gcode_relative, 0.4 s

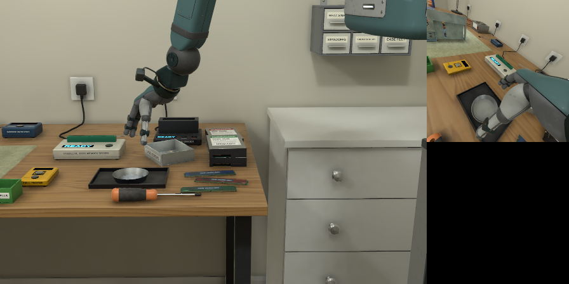R 558 -363 122, 29 18 -94, 43 -90 -4, 96, tips 15 -12 123, 22 106 124, 4 106 126. Camera 378 842 444, -1 -96 -27, -100 1 0

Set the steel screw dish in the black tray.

G91 G1 X-3.4 Y2.6 Z8.1
